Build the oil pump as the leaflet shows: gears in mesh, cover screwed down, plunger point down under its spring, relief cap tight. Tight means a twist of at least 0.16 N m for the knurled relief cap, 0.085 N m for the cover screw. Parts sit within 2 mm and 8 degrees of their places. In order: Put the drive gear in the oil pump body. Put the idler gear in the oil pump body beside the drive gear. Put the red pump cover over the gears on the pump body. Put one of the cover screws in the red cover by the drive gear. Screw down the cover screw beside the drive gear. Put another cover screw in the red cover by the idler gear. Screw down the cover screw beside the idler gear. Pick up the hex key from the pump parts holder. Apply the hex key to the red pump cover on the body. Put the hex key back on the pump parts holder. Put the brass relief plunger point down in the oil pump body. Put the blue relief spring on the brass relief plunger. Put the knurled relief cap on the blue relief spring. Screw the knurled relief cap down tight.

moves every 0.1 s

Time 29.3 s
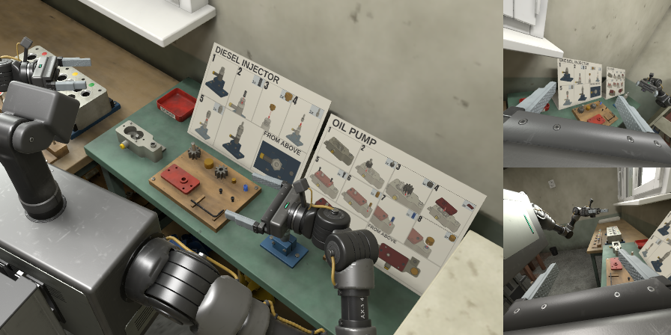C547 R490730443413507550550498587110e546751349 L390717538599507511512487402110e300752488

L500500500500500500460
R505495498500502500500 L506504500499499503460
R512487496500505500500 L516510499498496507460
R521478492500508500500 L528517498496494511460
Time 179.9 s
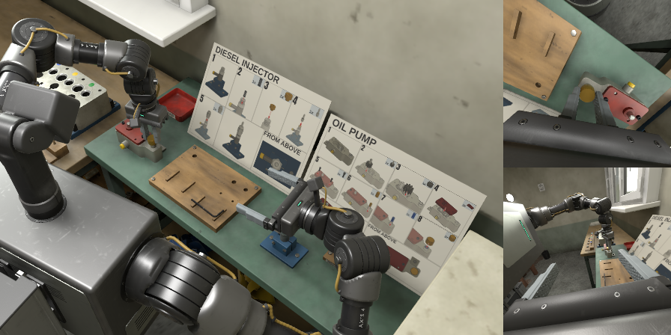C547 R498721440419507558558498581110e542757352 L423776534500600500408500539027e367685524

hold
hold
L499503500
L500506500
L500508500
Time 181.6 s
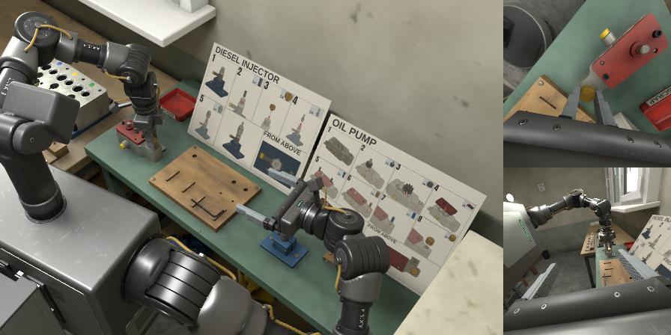C547 R498721440419507558558497581110e542757352 L423779534500600500524500597027e370680522

L499501500500560501500e505494498
L500500500500560500500e501500500
L500500501500561500500
L500500501500560500500e501500500
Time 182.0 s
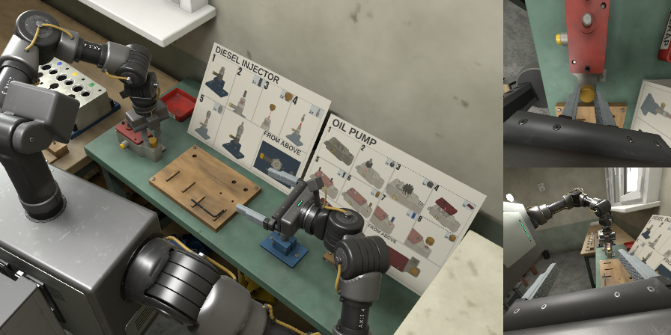C547 R498721440419507558558497581110e542757352 L423779534500600500587500550027e371679522

L500500501501561500500e500501500
L500500501501561500500
L500500501500560500500e499500500
L500500501500560500500
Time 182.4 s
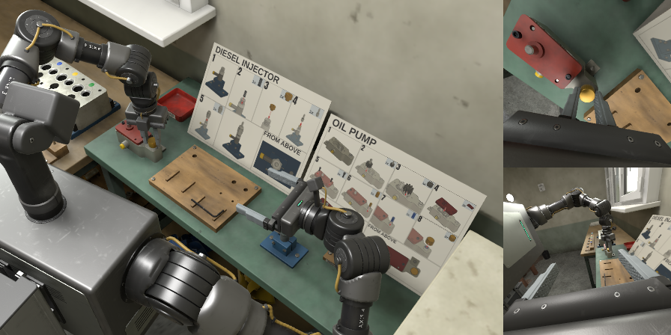C547 R498721440419507558558497581110e542757352 L423779534500600500596500471027e371678522

L500500501500560500500e499502501
L500500501500561500500
L500500501500561500500e499503501
L501500501500561500500
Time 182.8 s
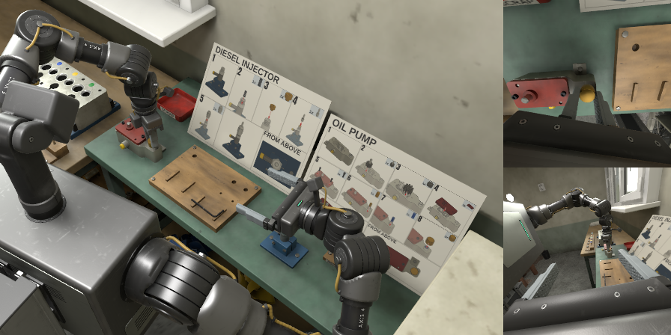C547 R498721440419507558558497581110e542757352 L423779534500600500544500410027e371678522

L501500501500560500500e498504501
L501500500500561500500
L501500500500560500500e499500500
L501500500500561500500
